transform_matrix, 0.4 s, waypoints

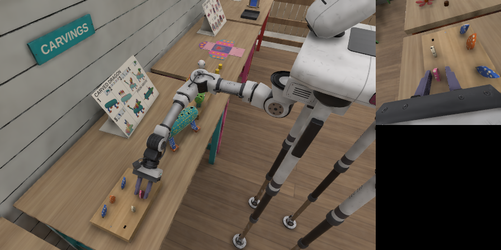R 592 522 70, -9 70 -71, 99 13 0, 34. Base. Camera 217 803 933, 34 -60 -72, -86 -51 2
matrix: -0.093 0.991 -0.093 0.592 0.704 0.132 0.698 0.522 0.704 0.000 -0.710 0.070; gripper: 0.034
base: 0.000 0.000 0.000

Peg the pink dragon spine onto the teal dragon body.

matrix: -0.087 0.993 -0.086 0.592 0.704 0.122 0.700 0.522 0.705 0.000 -0.709 0.068
